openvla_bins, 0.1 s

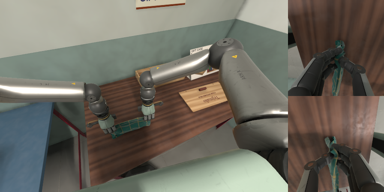R 22 143 680, 2 71 71, 33 66 -67, 0, tips 0 -13 144, 23 -2 144, 0 4 148, -23 -5 144. L -198 206 636, 4 71 70, -34 -65 68, 0, tips 0 10 146, 23 6 143, 0 -5 148, -23 5 144. Base. Head -12 50. Camera 1535, 0 -64 -77

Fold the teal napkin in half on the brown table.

125 127 140 123 129 127 0 128 128 128 128 128 128 128 128 128 128 128 128 126 127 139 125 129 127 1 128 128 128 128 128 128 128 128 128 128 128 128 128 128 128 128 128
